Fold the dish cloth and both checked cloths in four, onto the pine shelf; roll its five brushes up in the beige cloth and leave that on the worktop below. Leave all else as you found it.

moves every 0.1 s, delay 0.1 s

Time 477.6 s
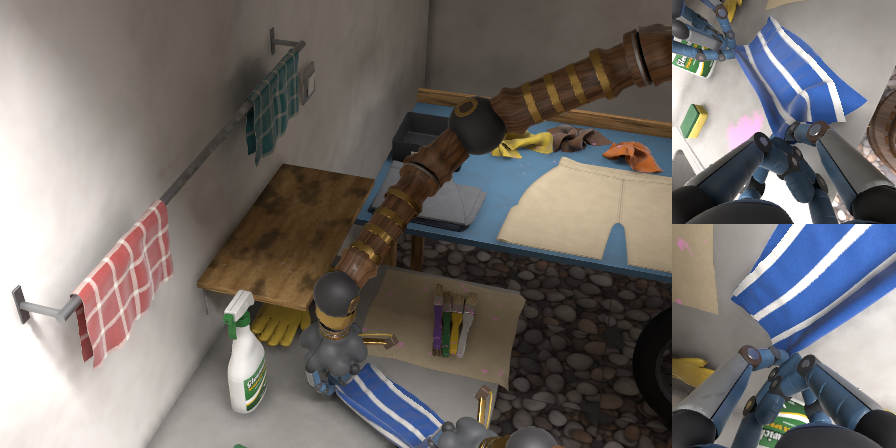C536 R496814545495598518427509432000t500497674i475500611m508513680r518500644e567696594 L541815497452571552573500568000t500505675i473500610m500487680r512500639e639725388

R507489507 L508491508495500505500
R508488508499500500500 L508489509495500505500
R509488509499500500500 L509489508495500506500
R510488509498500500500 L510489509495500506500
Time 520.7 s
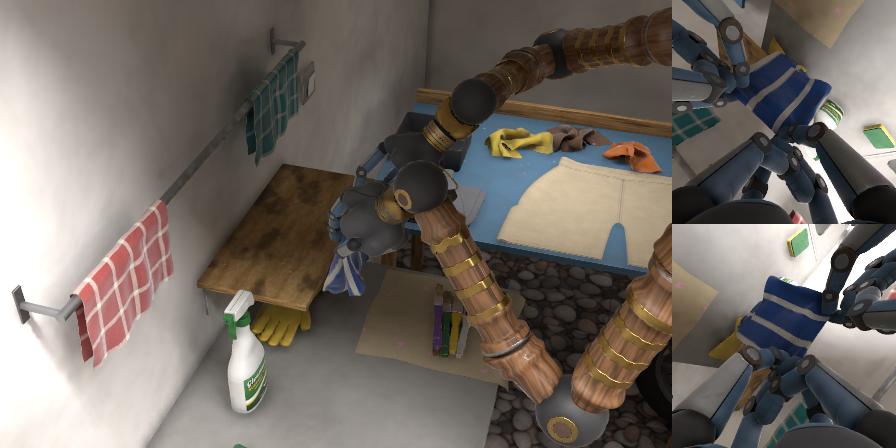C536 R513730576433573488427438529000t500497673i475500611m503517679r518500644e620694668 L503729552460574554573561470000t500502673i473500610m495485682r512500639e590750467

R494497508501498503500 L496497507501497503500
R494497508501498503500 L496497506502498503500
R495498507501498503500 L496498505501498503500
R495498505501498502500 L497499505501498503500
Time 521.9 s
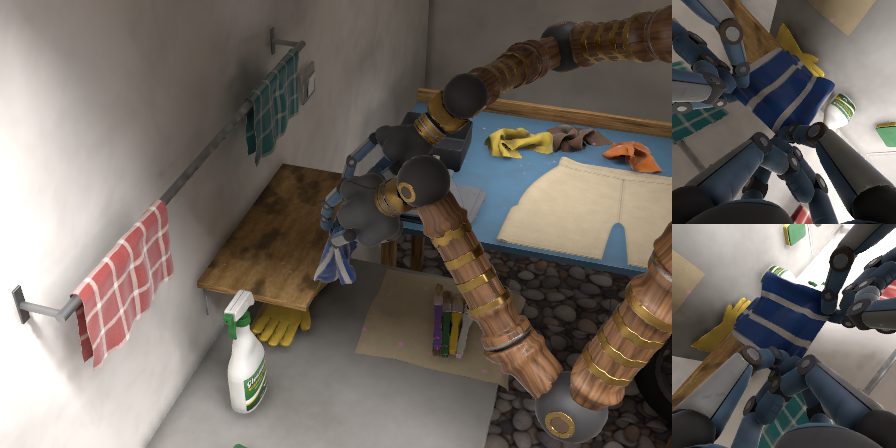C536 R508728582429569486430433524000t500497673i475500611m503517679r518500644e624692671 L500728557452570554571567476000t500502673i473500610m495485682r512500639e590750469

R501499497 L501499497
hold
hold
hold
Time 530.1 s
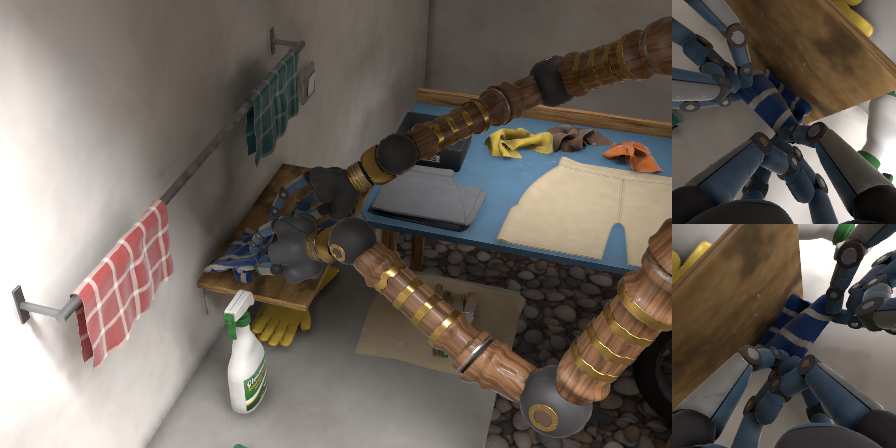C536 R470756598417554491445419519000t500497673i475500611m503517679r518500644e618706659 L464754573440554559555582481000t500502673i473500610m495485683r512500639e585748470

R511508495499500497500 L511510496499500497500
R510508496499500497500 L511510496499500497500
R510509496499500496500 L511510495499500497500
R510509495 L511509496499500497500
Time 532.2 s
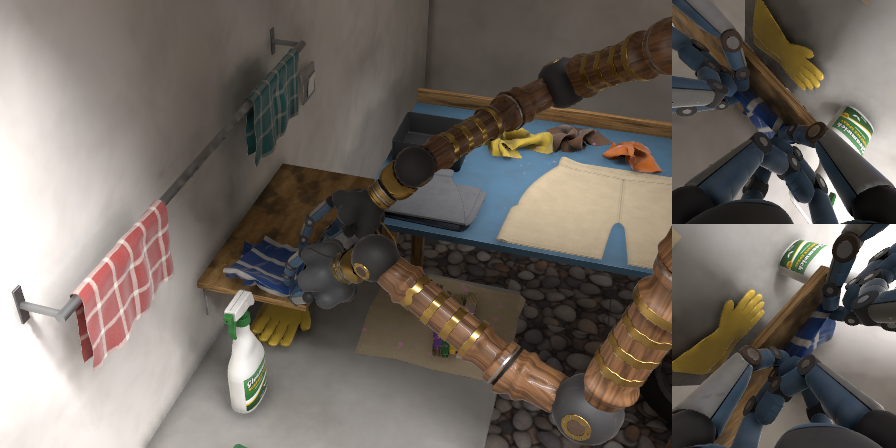C536 R486771593426566487433429522000t500497673i475500611m503517679r518500644e623708660 L480770568449566555567571477000t500502673i473500610m495485683r512500639e597752469

R498492499501500502500 L498491499
R498492499501500502500 L497491499501500502500e492498497
R497491500500501502500 L497490499
R496490500500501502500 L497490499501500502500
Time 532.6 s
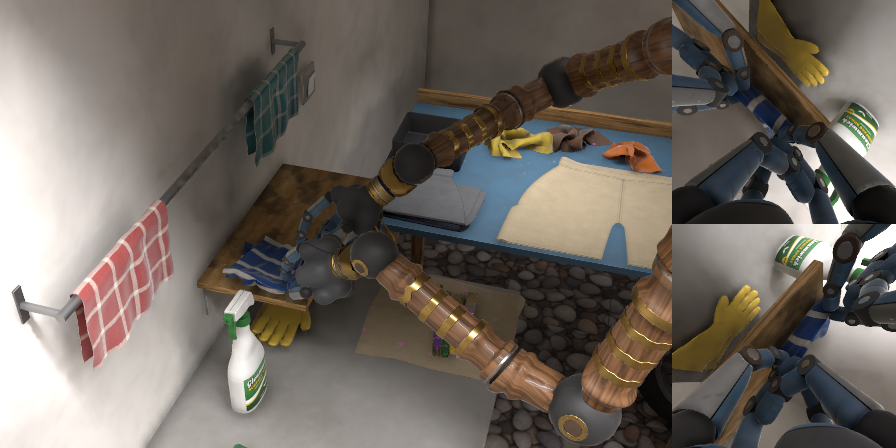C536 R485768593425565488434428522000t500497673i475500611m503517679r518500644e623708660 L479767568448565556566572478000t500502673i473500610m495485683r512500639e596751469

R496489500501500503500e495496501 L496488500501500503500
R496489500501500503500 L495487500501500503500
R496488500501500503500 L494487500501500502500
R495487500501500503500 L494487500501500502500
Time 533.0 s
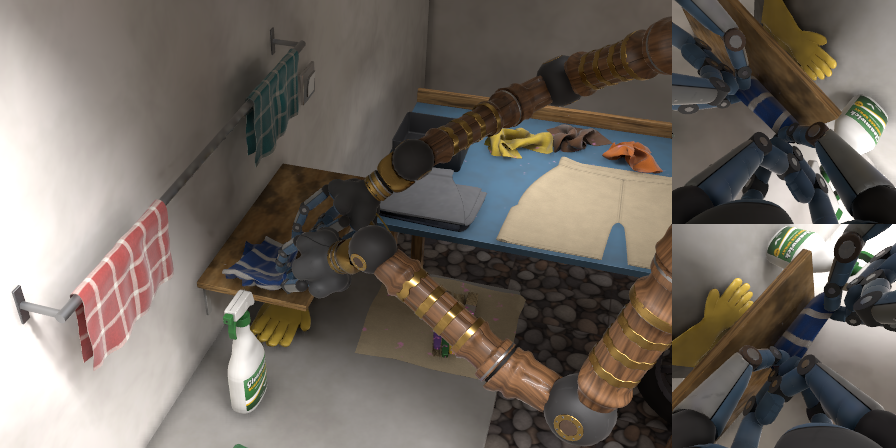C536 R482763594422562489437425522000t500497673i475500611m503517679r518500644e622707661 L476761568446562557563575479000t500502673i473500610m495485683r512500639e594751468

R494487500501500503500 L494487500501500503500
R494487500501500503500 L494486500501499503500
R494486500501500503500 L493485500502499503500
R493486501501500503500 L493485500502500503500
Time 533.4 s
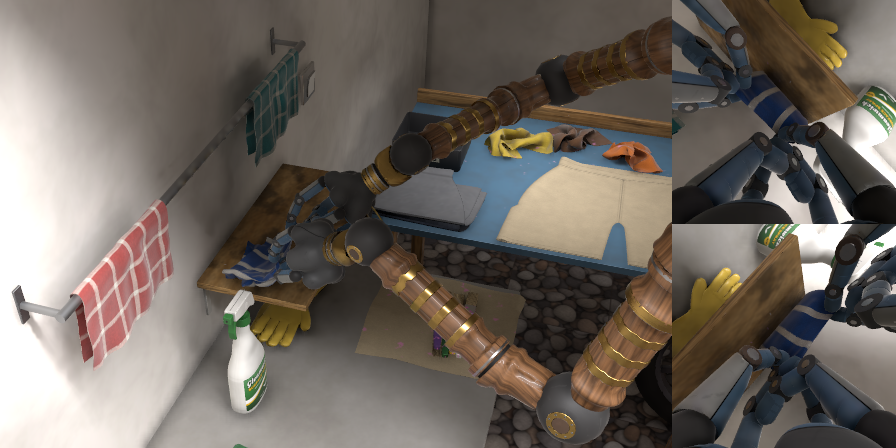C536 R479757595420559490440422521000t500497673i475500611m503517679r518500644e622707661 L473756569443559557560577480000t500502673i473500610m495485683r512500639e591750469

R493485501501500504500 L493485500501500504500
R493484501501500504500e495496500 L492484500501500504500
R493483500501500504500e494495500 L491482501502500504500
R492481500502500505500e494497499 L491481501502500505500
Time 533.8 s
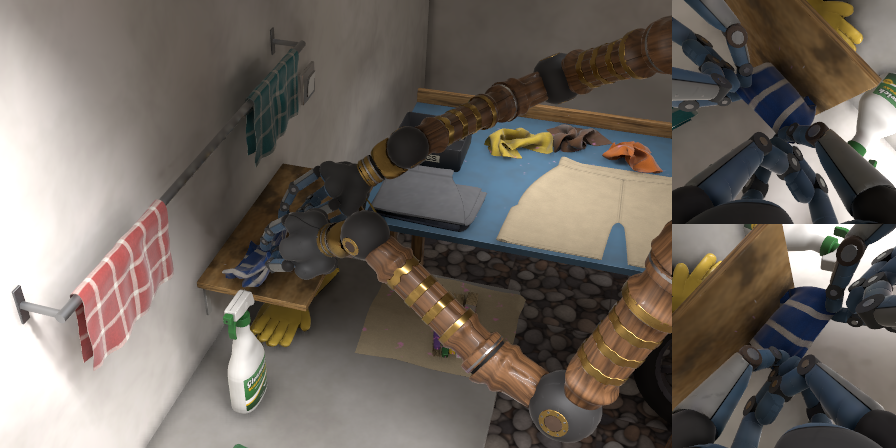C536 R475751596417555490445419519000t500497673i475500611m503517679r518500644e620706661 L469749570440555558556581482000t500502673i473500610m495485683r512500639e588749469

R492482500502500505500 L491481500501500505500
R492482500501500505500 L491481500502500505500
R491482501501500505500 L491481500502500505500
R491484501502500505500 L490483500502500504500
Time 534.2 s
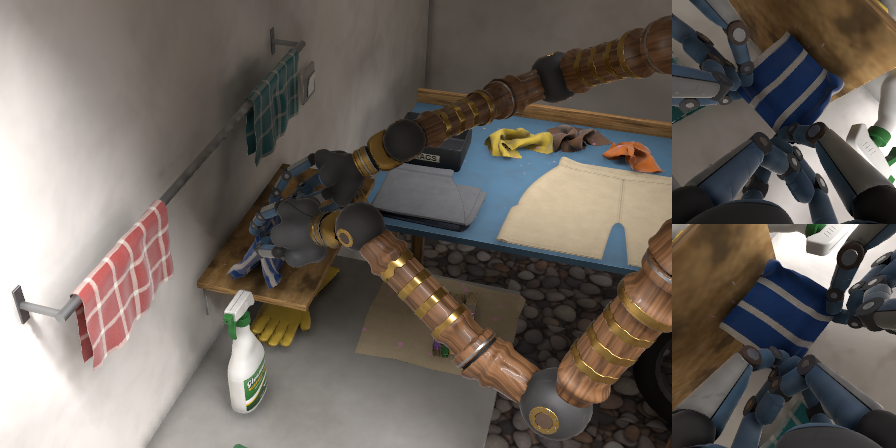C536 R471743596413549491451415517000t500497673i475500611m503517679r518500644e619705661 L464740571436549560550585484000t500502673i473500610m495485683r512500639e584748469

R490486501502500505500 L489486501502500504500
R490488501502501504500 L489488501501500505500
R490491501501501504500 L489490501501500505500
R490494501501500505500e494501495 L488493501502500505500
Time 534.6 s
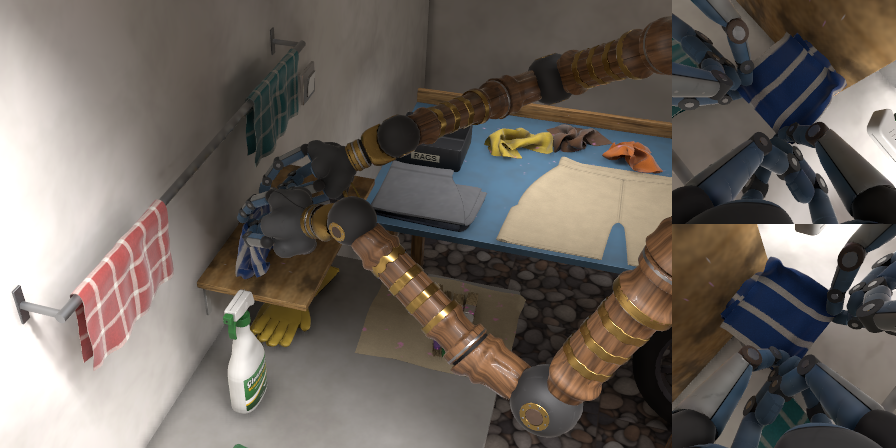C536 R466737597410544493456412515000t500497673i475500611m503517679r518500644e617705659 L458734572433543560544589485000t500502673i473500610m495485683r512500639e581746469

R489496501502500505500e493501494 L487497501502500505500
R487496502502500505500e493504492 L486498501502500504500
R487498503501500505500 L485498502502500504500
R487498502501500504500 L484498502501500504500
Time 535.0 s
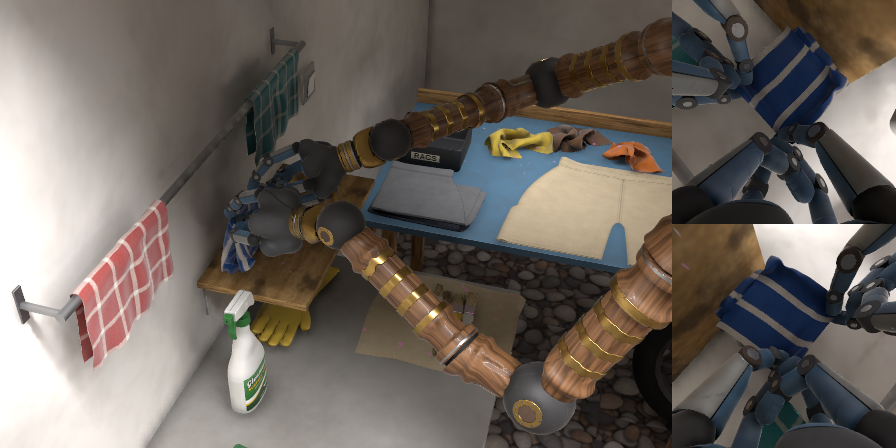C536 R460735598407537494462408513000t500497673i475500611m503517679r518500644e615706657 L452733573431537562538592488000t500502673i473500610m495485683r512500639e578744469

R487499501501500504500 L485498502501500504500
R487498503501500504500 L485498502502500504500
R489498502501500504500 L486499502502499504500
R491499501502500504500 L488499502501499504500
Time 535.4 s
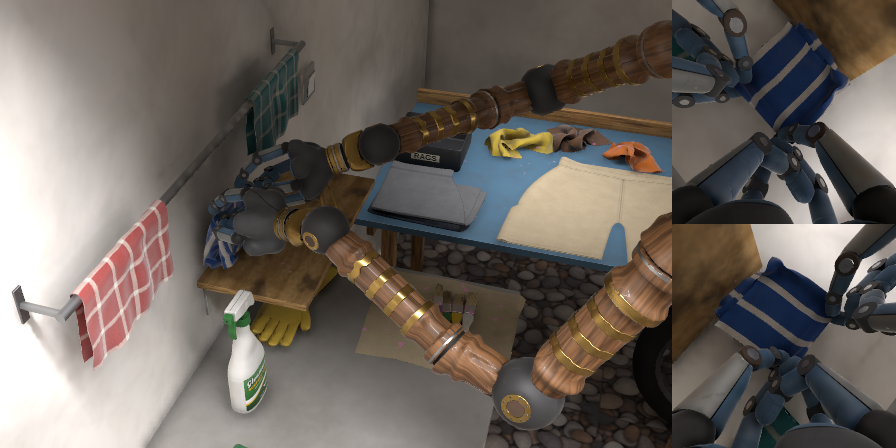C536 R453735600406532494467406512000t500497673i475500611m504517679r518500644e613709654 L444733575429532562533594489000t500502673i473500610m495485683r512500639e573742469

R493500502501501503500 L490499502501500503500
R494500501501500503500 L491500501501500503500
R494503500 L492503501
R495505501500500502500 L493505501501500502500
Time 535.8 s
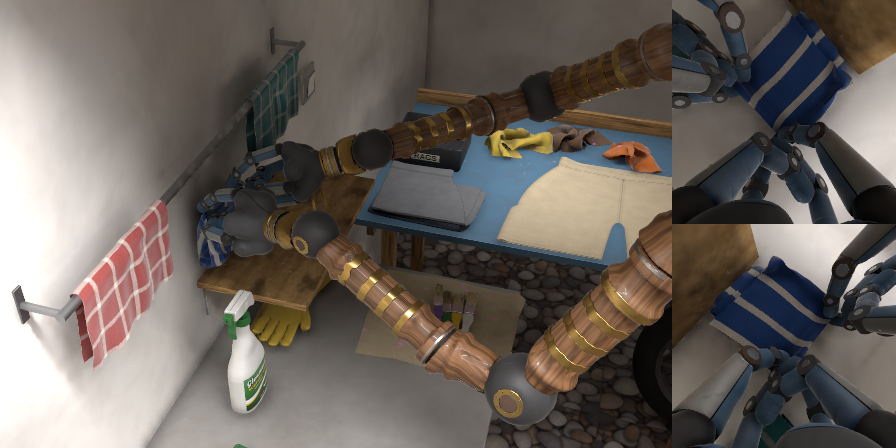C536 R450735601404529495471405510000t500497673i475500611m504517679r518500644e611711650 L439733576427528562529595491000t500502673i473500610m495485683r512500639e571741470

R496506501500501502500 L494506500
R497507500 L495507500
R498506500501500501500e495501495 L496506501500500501500e492495499
R498505500 L497505501500500502500
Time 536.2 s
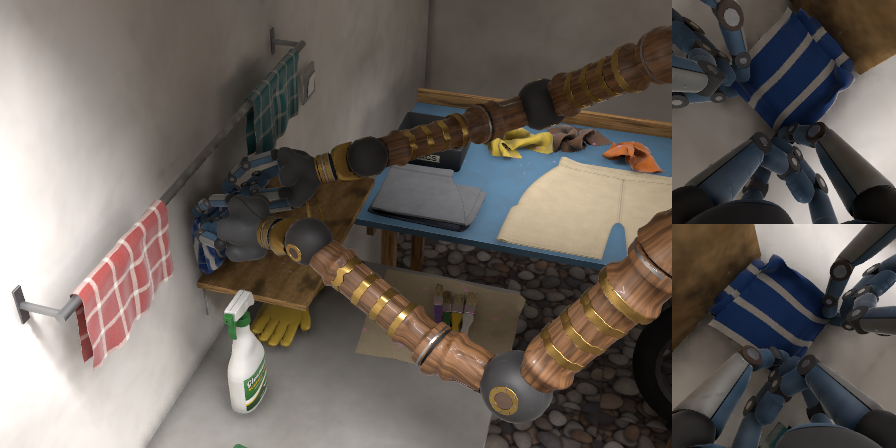C536 R447739601404527495473404510000t500497673i475500611m504517679r518500644e610714647 L436736577427526563527596491000t500502673i473500610m495485683r512500639e569740470

R500503500500500501500 L499503499
hold
hold
hold
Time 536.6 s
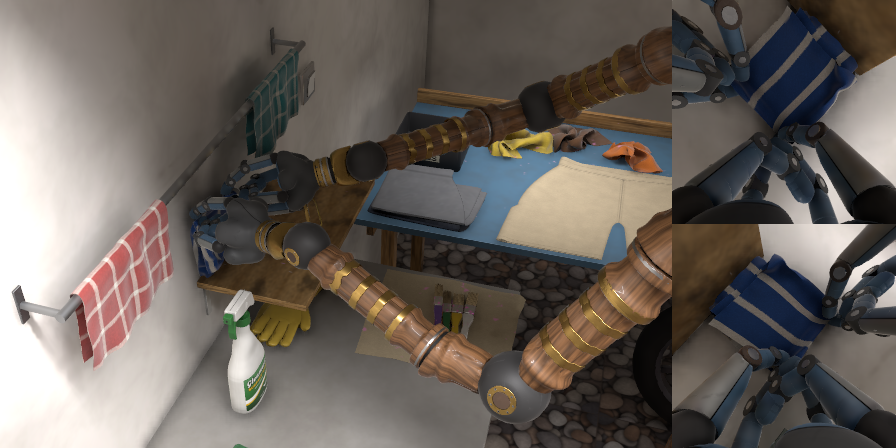C536 R446740602403526495474404509000t500497673i475500611m504517679r518500644e611715646 L435738578426525563526596491000t500502673i473500610m495485683r512500639e568739470

L501499499
hold
hold
hold
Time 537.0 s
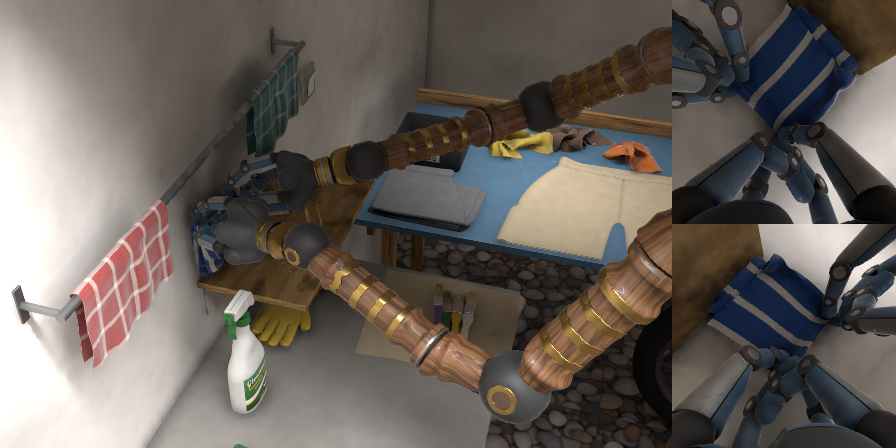C536 R446740602403526495474404509000t500497673i475500611m504517679r518500644e610715646 L435738578426525563526596491000t500502673i473500610m495485683r512500639e568739470

hold
hold
hold
hold
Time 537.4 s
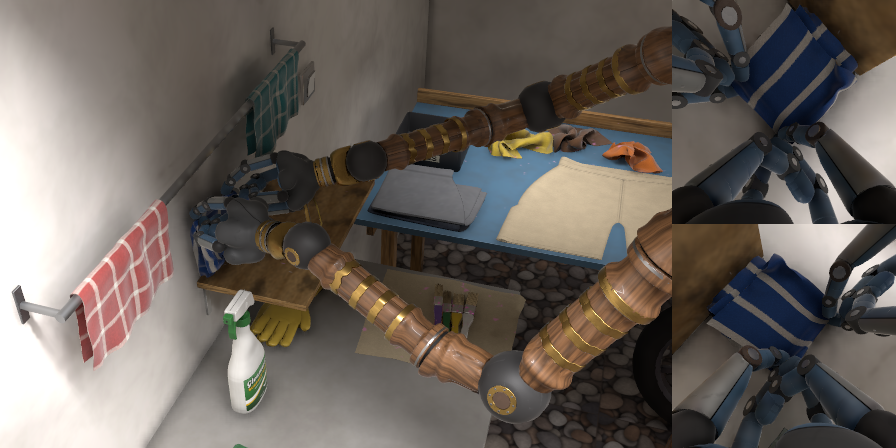C536 R446740602403526495474404509000t500497673i475500611m504517679r518500644e610715646 L435738578426525563526596491000t500502673i473500610m495485683r512500639e568739470

R501499499
hold
L501500499
R502502499 L502502499
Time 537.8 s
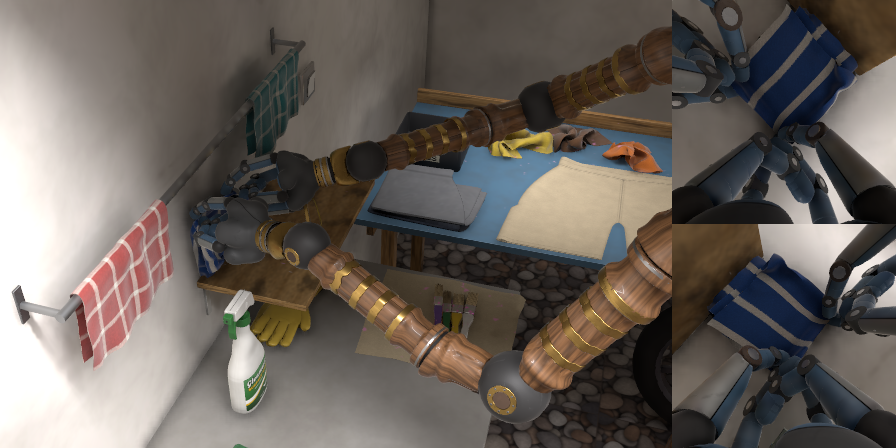C536 R446740602403526495474404509000t500497673i475500611m504517679r518500644e610715646 L435738578426525563526596491000t500502673i473500610m495485683r512500639e568739470

R503505499 L503505499
R503506499 L504506498
R504505499 L504505498
R505505498500500499500 L506504497500500499500
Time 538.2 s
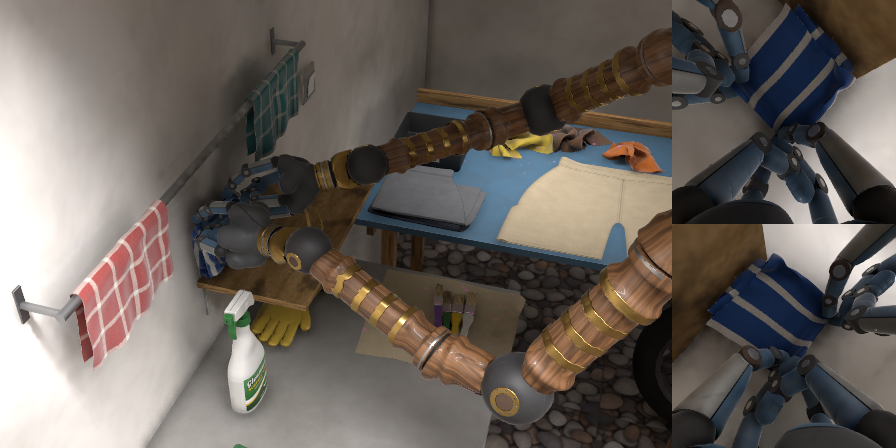C536 R447743601403526495474404509000t500497673i475500611m504517679r518500644e611716645 L436740577426526563526596491000t500502673i473500610m495485683r512500639e569740470

R507504497 L508504497500500498500
R509503497500500499500 L509504497500500498500
R510503497499500498500 L511503496
R511503497499500498500 L513502496499500498500
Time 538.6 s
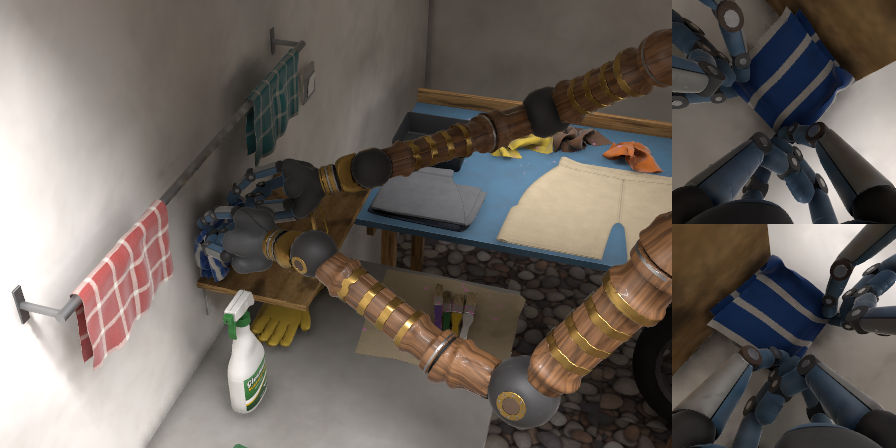C536 R449745600404527495472404510000t500497673i475500611m504517679r518500644e613718645 L439743576427527563528595491000t500502673i473500610m495485683r512500639e572741469

R513503496500500498500 L514503496
R514503496500500498500e502497506 L515503495499500498500
R514503496499500498500e502496507 L516504495499500498500
R513504497499500497500e502497505 L515505495499500497500
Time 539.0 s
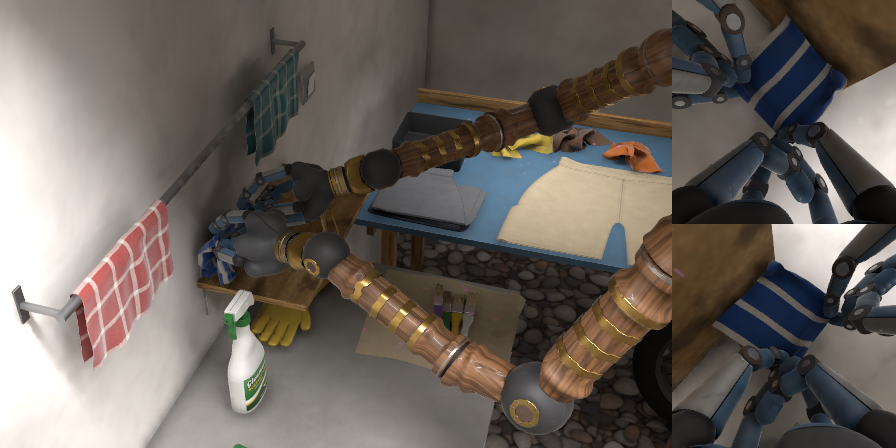C536 R454746599405530495470405511000t500497673i475500611m504517679r518500644e616718647 L444744575428530562531595490000t500502673i473500610m495485683r512500639e577744469

R512505496499500496500 L514506495499500497500
R512506496499500496500 L514506495499500496500
R512507496498500496500 L514507496499500496500
R513508496498500496500 L513507496499500496500
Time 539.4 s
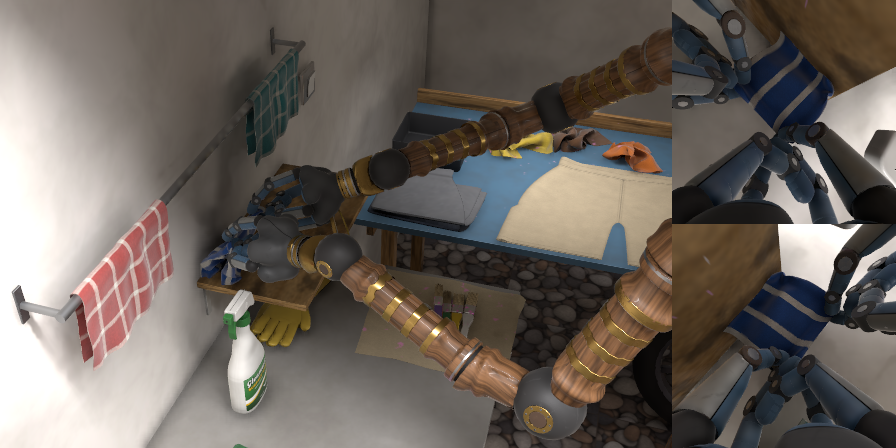C536 R460750598407535494464407513000t500497673i475500611m504517679r518500644e618717649 L451748573430535562536592488000t500502673i473500610m495485683r512500639e582747468

R513508496499500495500 L514509496499500495500
R512508496499499495500 L514509495498500495500
R512508496499499495500 L514509495498500496500
R512508496499500495500 L514509496499500496500
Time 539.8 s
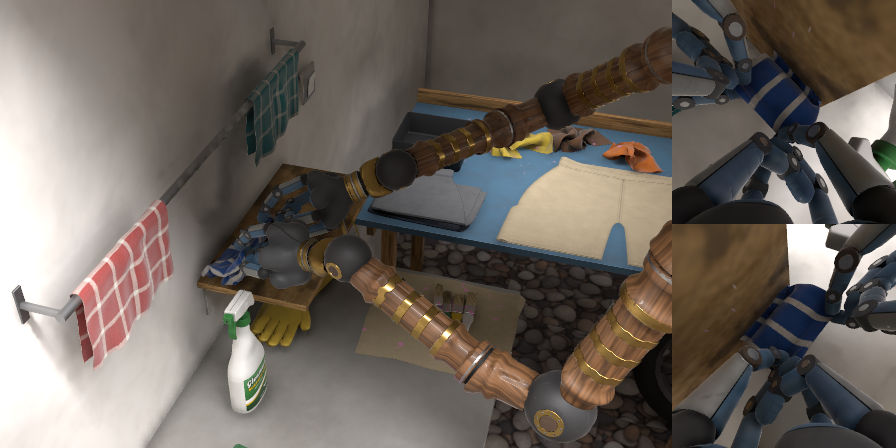C536 R465754596409541493458410515000t500497673i475500611m504517679r518500644e620717651 L457752571432542561542589486000t500502673i473500610m495485683r512500639e586748468

R513509496498500495500e498494505 L514509496499500495500
R513509496498500495500e499493505 L513509495498500495500
R512508496499500495500e498494504 L513509495498500495500
R511508496499500495500e497494504 L513509496499500495500
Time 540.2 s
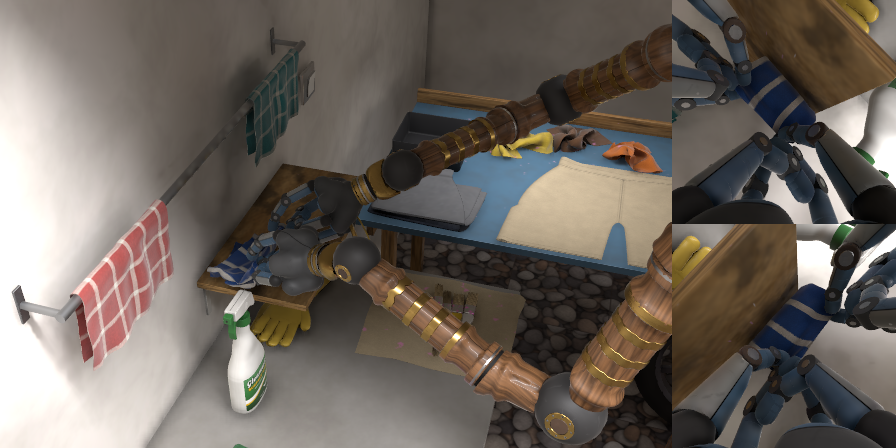C536 R470758595412547492453414517000t500497673i475500611m504517679r518500644e622715654 L462756570435547560548586484000t500502673i473500610m495485683r512500639e590750468

R511508496498500495500e497493505 L513509496499500495500
R511507496498500495500e497493505 L513508496498500495500
R511508496498500495500e497494504 L512508496498500495500
R511507496499500495500e496494503 L512508496498500495500
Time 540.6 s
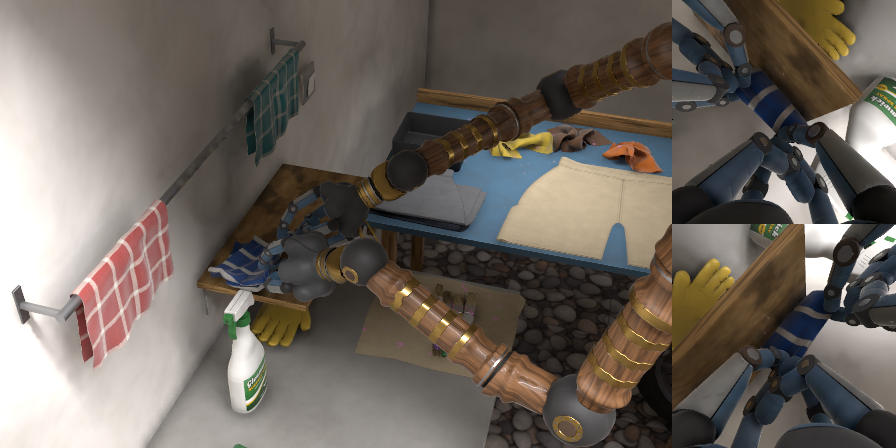C536 R475763593416554491446418519000t500497673i475500611m504517679r518500644e622713656 L468761568439554558555582482000t500502673i473500610m495485683r512500639e593751468

R511506496499500495500e496493503 L512508496498500495500
R510506496498500495500e496494503 L511507496499500495500
R510506497499499495500e497495503 L510506496499500496500
R510506497499499496500e497496502 L510506496499501496500
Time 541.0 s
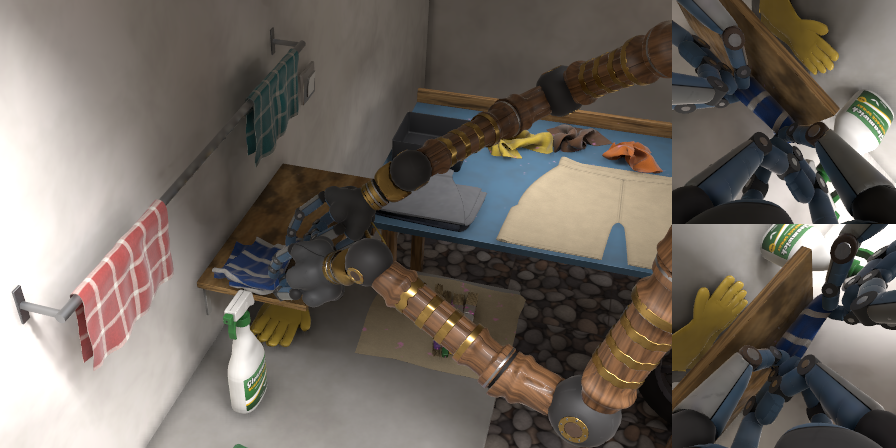C536 R480766592420559489440423521000t500497673i475500611m504517679r518500644e622711657 L473765566443559557561577481000t500502673i473500610m495485683r512500639e596751468

R510505497499500496500 L511505497498501496500
R509504496499500497500 L510505497499500497500
R508504496499500497500 L509505497499500497500
R508503496 L508503497499500497500
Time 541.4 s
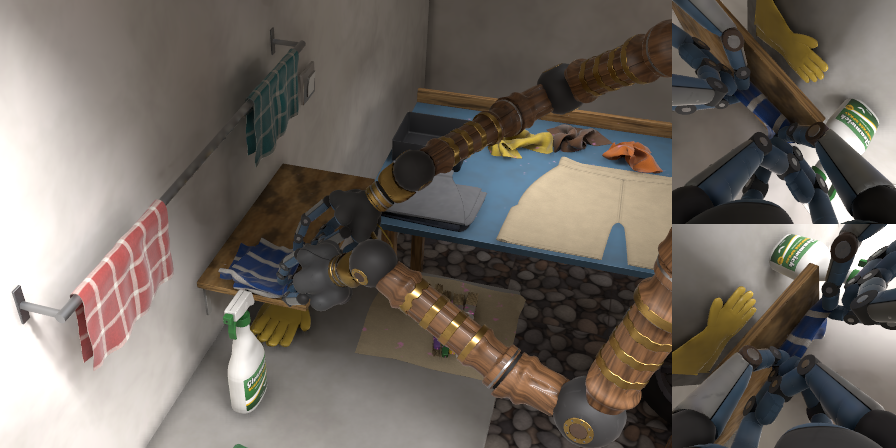C536 R484769591423563488436427522000t500497673i475500611m504517679r518500644e623711658 L477768565447563556564573479000t500502673i473500610m495485683r512500639e598752468

R508503497500500498500 L507502497499500498500
R507503497499500497500 L507503497499500498500
R506502497 L506502497
L504501498
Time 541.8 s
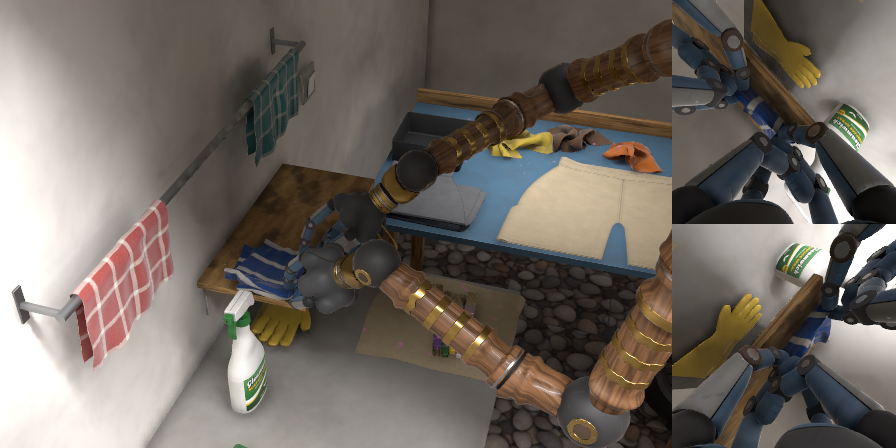C536 R487770590426566487434429523000t500497673i475500611m504517679r518500644e623710659 L480770564449566555567571478000t500502673i473500610m495485683r512500639e599752468

hold
hold
Rm497504500
Rm496506500
hold
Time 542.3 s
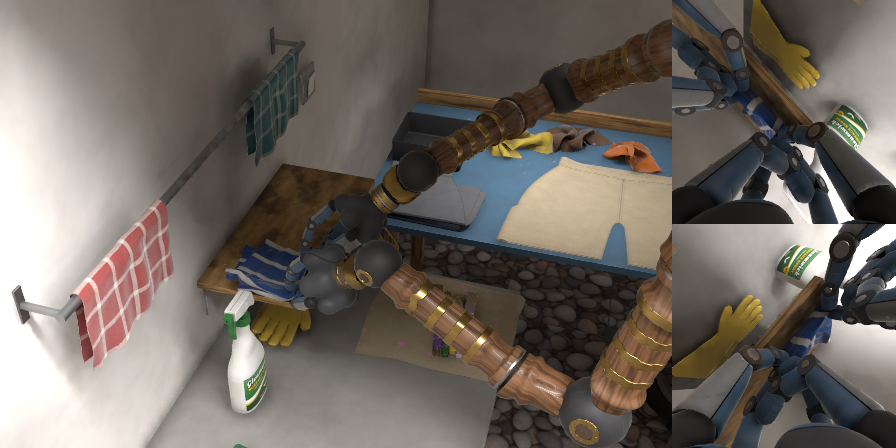C536 R487771590426566487433429523000t500497673i475500611m503517679r518500644e624711659 L481770564449566555567571478000t500502673i473500610m495485683r512500639e600753468

Rm498506500
Rm500506500
Rm500506500
Rm500506500
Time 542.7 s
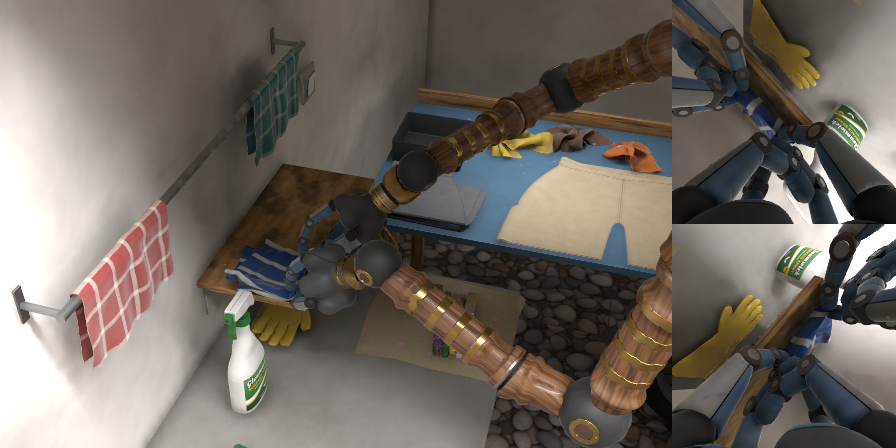C536 R487771590426566487433429523005t500498673i475500611m500523678r518500644e624711659 L481770564449566555567571478000t500502673i473500610m495485683r512500639e600753468

Rm500506499
Rm500506499
Rm500507500
Rm500509501
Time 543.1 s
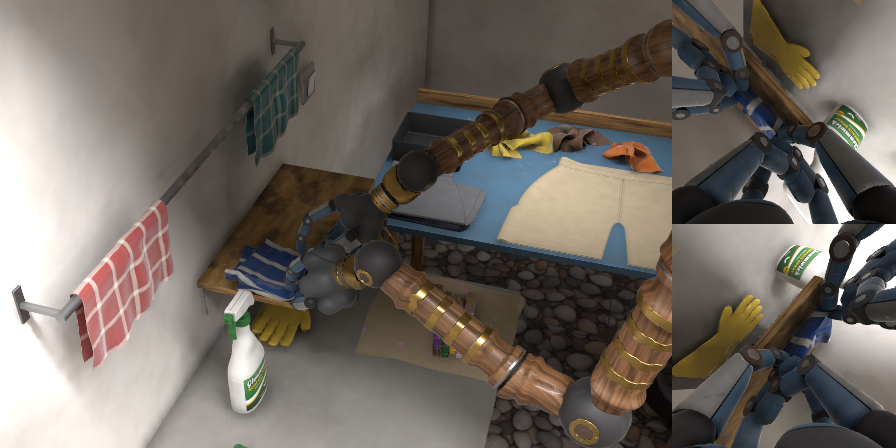C536 R487771590426566487433429523013t500498673i475500611m500531677r518500644e624711659 L481770564449566555567571478000t500502673i473500610m495485683r512500639e600753468

Rm500509501
Rm500507501 Lm502494501
Lm504494501
Lm504494501
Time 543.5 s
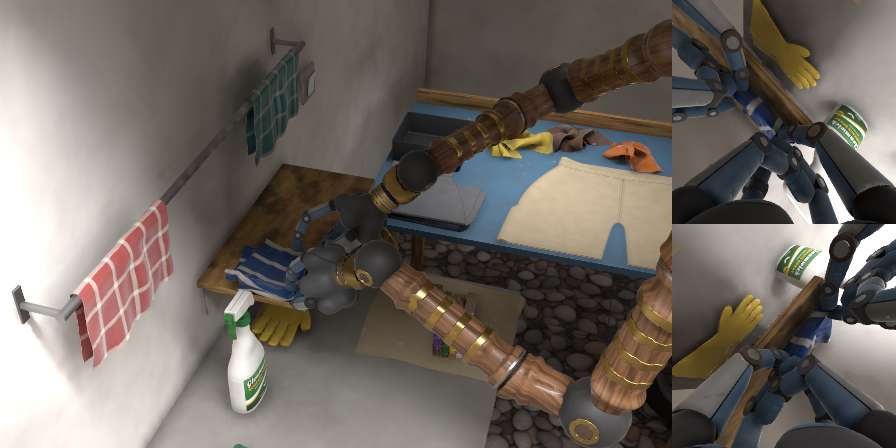C536 R487771590426566487433429523022t500498673i475500611m500540678r518500644e624711659 L481770564449566555567571478000t500502673i473500610m495485683r512500639e600753468

Lm503494501
Lm502494500
Lm501494500
Lm500494500
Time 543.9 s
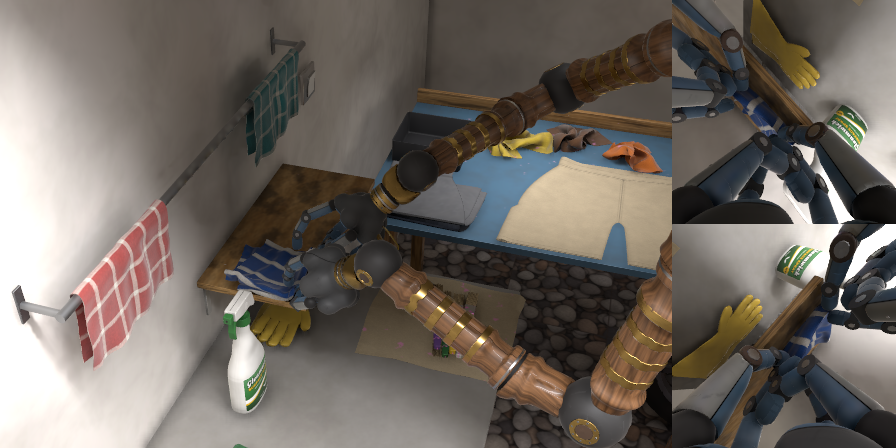C536 R487771590426566487433429523024t500498673i475500611m500542679r518500644e624711659 L481770564449566555567571478004t500502673i473500610m499478684r512500639e600753468

Lm500494500
Lm500494500
Lm500494500
Lm500494500
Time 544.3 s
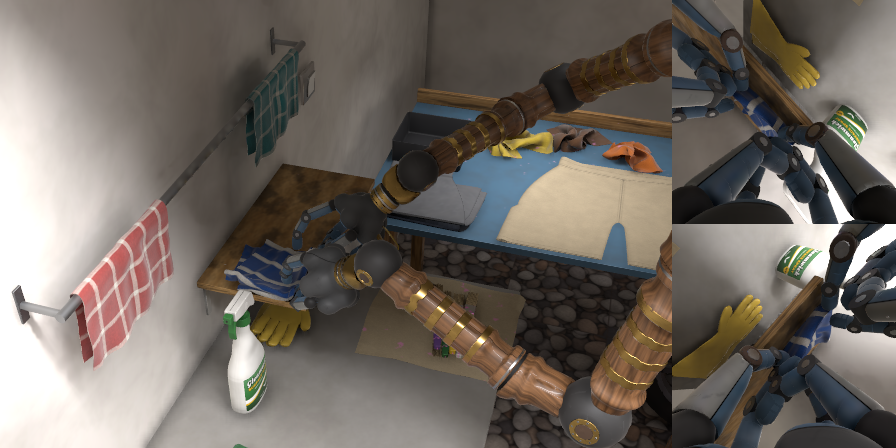C536 R487771590426566487433429523024t500498673i475500611m500542679r518500644e624711659 L481770564449566555567571478011t500502673i473500610m500472683r512500639e600753468

Lm500494500
Lm500494499
R502499499 Lm500494499
R505499498 L505499497m500494499
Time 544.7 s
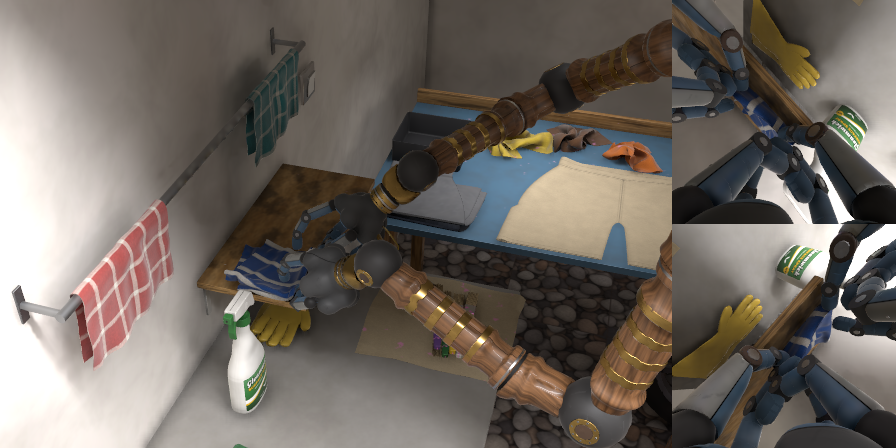C536 R487771590426566487433429523024t500498673i475500611m500542679r518500644e624711659 L481770564449566555567571478018t500502673i473500610m500464683r512500639e600753468

R508499497 L509499496m500494499
R511498496 L511499495m500494499
R513498496e505500502 L512498494m500496499
R515498496 L513499493m500499498
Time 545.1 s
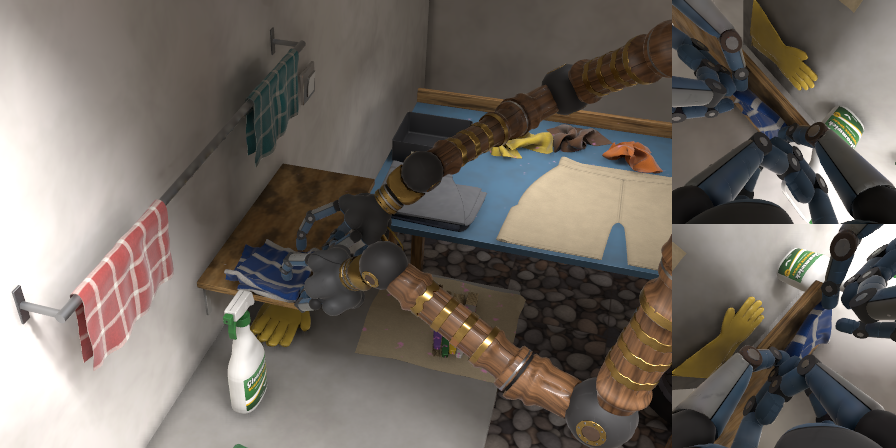C536 R490770589426566487433429523024t500498673i475500611m500542679r518500644e626712659 L484770563449566555567571477025t500502673i473500610m500458681r512500639e603753468

R516497496 L512498492m500502498
R517496497 L512496490
R518493497 L511493488m500501499
R517491499 L511491487
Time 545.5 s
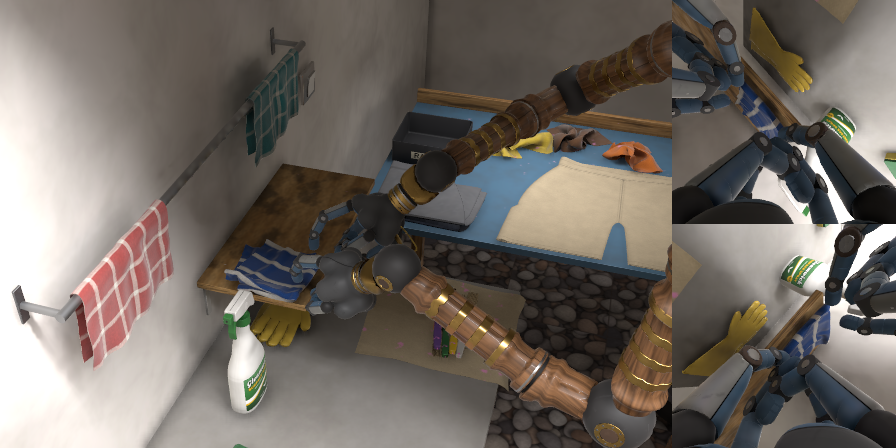C536 R496770588426566487433429523024t500498673i475500611m500542679r518500644e631713660 L488769560449566555567571478025t500502673i473500610m500457680r512500639e610754469

R515490500 L510490487
R513489501e505493508 L509490487
R512488501 L507488487
R512487502 L506487488
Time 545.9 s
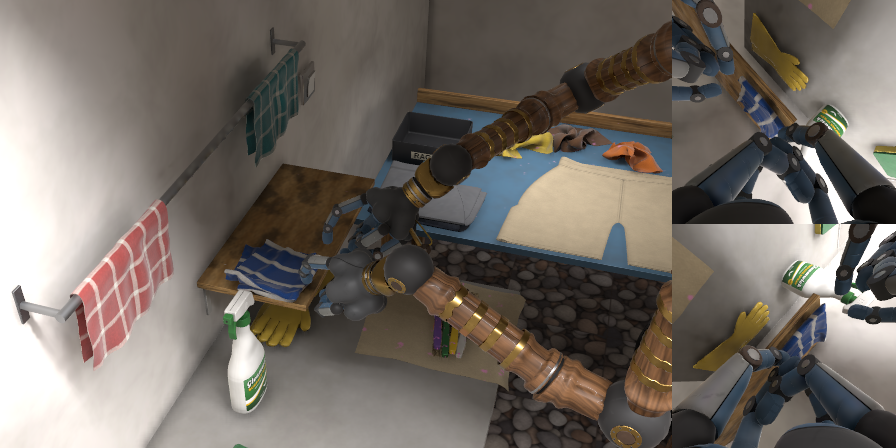C536 R503765588426566487434429523024t500498673i475500611m500542679r518500644e636712663 L493765554449566555567571478024t500502673i473500610m500458679r512500639e616755469

R511487503 L507486489
R509486503 L506486489
R508486503 L505486489
R507487503 L504487490
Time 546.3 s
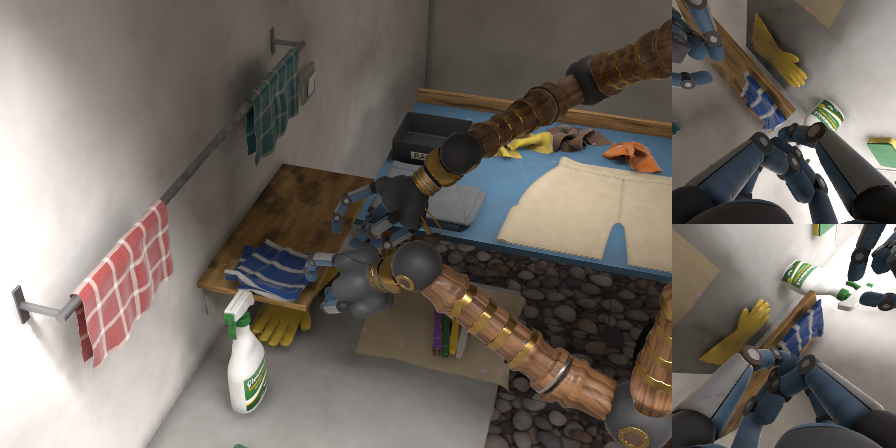C536 R508760590426566487433429523024t500498673i475500611m500542679r518500644e640709666 L496759550449566555567571478024t500502673i473500610m500458679r512500639e618755469

R505488503 L503487492
R504489503 L501489493
R503490503e498490506 L501491493
L501494496
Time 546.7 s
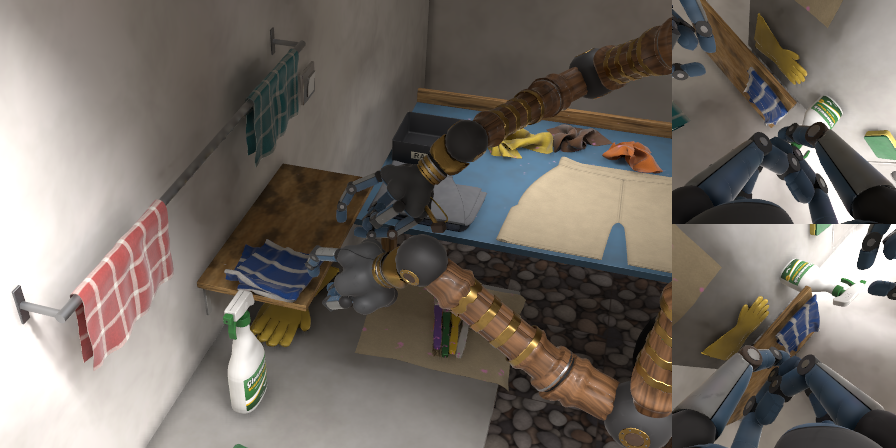C536 R510754592426566487433429523024t500498673i475500611m500542679r518500644e641706668 L497754546449566555567571478024t500502673i473500610m500458679r512500639e617755469

hold
hold
hold
Lt500511503m500507500
hold
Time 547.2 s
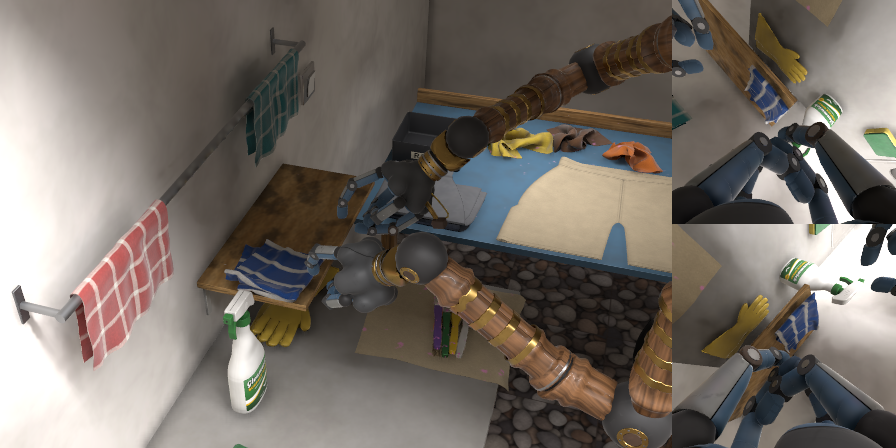C536 R510753592426566487433429523024t500498673i475500611m500542679r518500644e641705670 L497752546449566555567571478024t500502673i473500610m500458679r512500639e617755469

Lt500511503
Lt500511502m500506500
Lt500511502
Lt500511502
